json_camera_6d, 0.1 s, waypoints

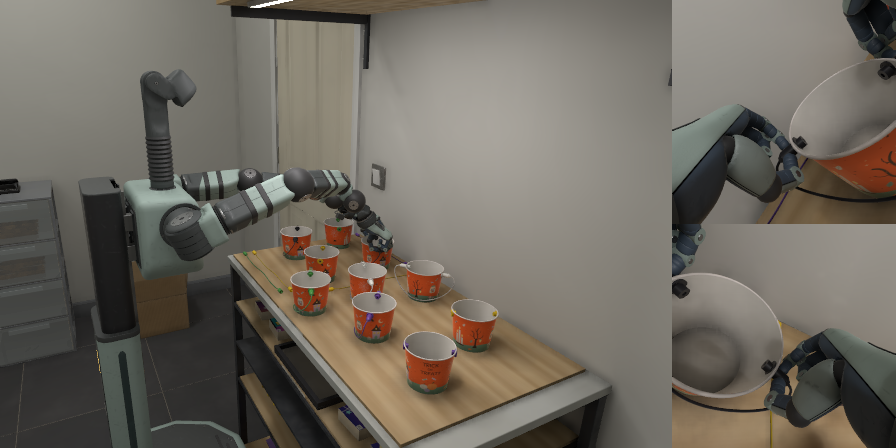R 141 94 1591, -7 91 40, 100 8 -1, 1, tips 14 28 90, 16 46 91, 5 38 52, -9 36 47. L 142 50 1718, 31 94 15, -95 31 5, 1, tips 14 -29 90, 16 -47 91, 5 -37 53, -8 -37 47. Base. Camera 677, 2 -95 -32
{"right": {"position": [0.141, 0.094, 1.591], "rotation": [0.044, -0.398, 0.916, 0.997, 0.081, -0.013], "gripper": 0.001, "thumb": [0.014, 0.028, 0.090], "index": [0.016, 0.046, 0.091], "middle": [0.005, 0.038, 0.052], "ring": [-0.009, 0.036, 0.047]}, "left": {"position": [0.142, 0.050, 1.718], "rotation": [-0.001, 0.158, -0.987, -0.949, 0.310, 0.051], "gripper": 0.001, "thumb": [0.014, -0.029, 0.090], "index": [0.016, -0.047, 0.091], "middle": [0.005, -0.037, 0.053], "ring": [-0.008, -0.037, 0.047]}, "base": [0.000, 0.000, 0.000]}

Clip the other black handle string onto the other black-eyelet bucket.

{"right": {"position": [0.139, 0.092, 1.595], "rotation": [0.042, -0.400, 0.915, 0.989, 0.144, 0.018], "gripper": 0.000, "thumb": [0.020, 0.042, 0.084], "index": [0.019, 0.031, 0.080], "middle": [0.005, 0.038, 0.052], "ring": [-0.009, 0.036, 0.047]}, "left": {"position": [0.141, 0.053, 1.711], "rotation": [-0.012, 0.154, -0.988, -0.927, 0.370, 0.069], "gripper": 0.000, "thumb": [0.019, -0.044, 0.082], "index": [0.019, -0.030, 0.079], "middle": [0.005, -0.038, 0.053], "ring": [-0.008, -0.036, 0.047]}, "base": [0.000, 0.001, -0.001]}
